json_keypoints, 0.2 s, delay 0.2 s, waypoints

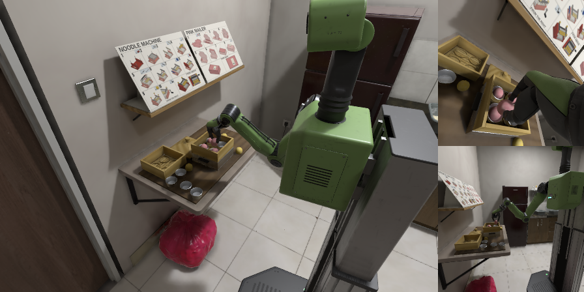R 512 -323 179, 2 -16 -99, 90 -42 8, 13, tips 15 27 124, 15 65 125, 7 43 68, -10 41 60. Base. Camera 75 573 828, 34 -75 -57, -91 -41 -1
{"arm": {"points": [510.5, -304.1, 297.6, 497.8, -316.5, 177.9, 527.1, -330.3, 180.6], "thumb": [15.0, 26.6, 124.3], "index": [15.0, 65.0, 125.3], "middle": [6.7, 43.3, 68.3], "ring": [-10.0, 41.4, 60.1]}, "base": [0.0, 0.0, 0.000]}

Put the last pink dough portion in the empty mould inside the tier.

{"arm": {"points": [523.0, -368.7, 295.9, 506.3, -375.2, 176.8, 521.5, -388.7, 177.2], "thumb": [15.1, 31.4, 123.4], "index": [16.0, 60.9, 124.2], "middle": [6.6, 43.3, 68.8], "ring": [-10.0, 41.4, 60.0]}, "base": [-0.1, 0.0, 0.001]}
